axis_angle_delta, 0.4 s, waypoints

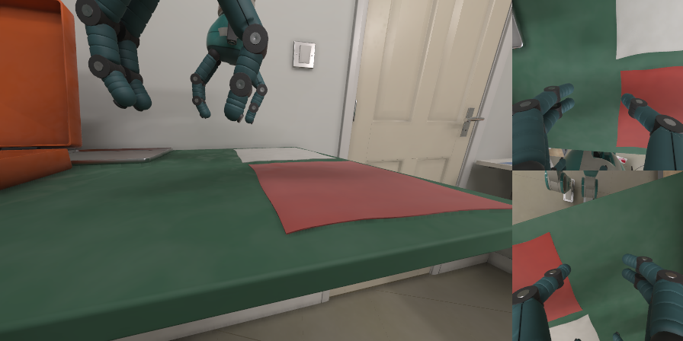R 335 115 1007, -2 12 -99, -19 97 12, 72, tips 0 -47 146, 12 42 146, -12 43 147. L 512 140 1008, -3 13 -99, 27 -95 -13, 66, tips 0 42 145, 12 -41 147, -12 -41 147. Base. Head 12 14. Camera 190 19 981, 95 19 -25, 20 -98 0

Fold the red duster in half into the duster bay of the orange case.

right position: 1.6 -5.9 -0.4; rotation: -0.54 -0.11 0.84 4.3; gripper: 6.1; thumb: 0.0 0.5 0.0; index: 0.0 -0.5 0.0; middle: 0.0 -0.5 0.0
left position: 1.1 -4.5 -0.5; rotation: 0.77 0.17 -0.61 1.7; gripper: 5.6; thumb: 0.0 -0.4 0.0; index: 0.0 0.4 -0.1; middle: 0.0 0.4 -0.1
base: 0.0 0.0 0.0
